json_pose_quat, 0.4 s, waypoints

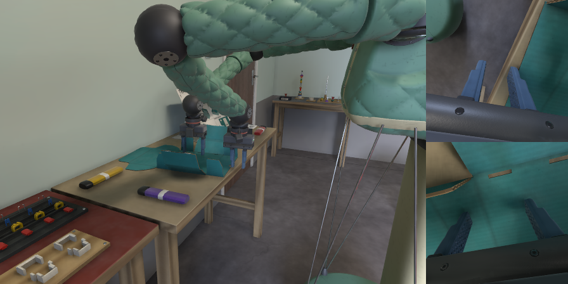R 743 -79 804, 0 0 -100, -100 0 0, 76. L 519 6 801, 0 -1 -100, 100 1 0, 32. Base. Camera 296 978 1202, 31 -90 -30, -95 -32 0
{"right": {"position": [0.743, -0.079, 0.804], "rotation": [0.001, -0.707, 0.707, 0.000], "gripper": 0.076}, "left": {"position": [0.519, 0.006, 0.801], "rotation": [0.000, 0.704, 0.710, -0.003], "gripper": 0.032}, "base": [0.000, 0.000, 0.000]}

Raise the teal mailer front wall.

{"right": {"position": [0.742, -0.079, 0.786], "rotation": [0.002, -0.708, 0.706, 0.000]}, "left": {"position": [0.523, 0.005, 0.792], "rotation": [-0.001, 0.706, 0.708, -0.001]}}
